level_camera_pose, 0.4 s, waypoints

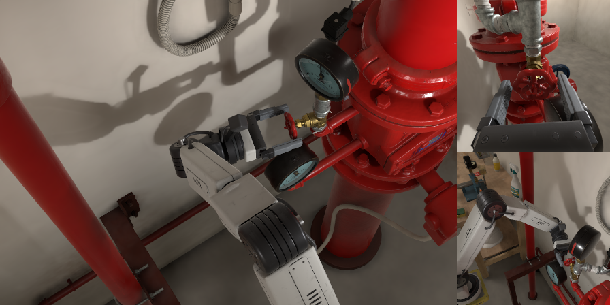R 64 1247 565, 95 0 31, 31 -5 -95, 61. Camera 2429, -3 92 38, 100 3 0
R516812391595500531531495405061

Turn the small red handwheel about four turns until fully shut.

R516812391595500531521426436061
